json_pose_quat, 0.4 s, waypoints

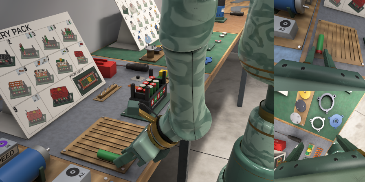R 464 -242 204, 0 0 -100, -71 -71 0, 110. L 265 477 20, 71 9 -70, 13 -99 0, 29. Base. Camera -82 947 467, 50 -76 -42, -84 -55 0
{"right": {"position": [0.464, -0.242, 0.204], "rotation": [0.000, -0.923, 0.384, -0.001], "gripper": 0.110}, "left": {"position": [0.265, 0.477, 0.020], "rotation": [0.024, -0.921, -0.058, -0.385], "gripper": 0.029}, "base": [0.000, 0.000, 0.000]}

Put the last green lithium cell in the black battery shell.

{"right": {"position": [0.465, -0.241, 0.204], "rotation": [0.000, -0.925, 0.381, 0.000]}, "left": {"rotation": [0.027, -0.923, -0.057, -0.380], "gripper": 0.012}}
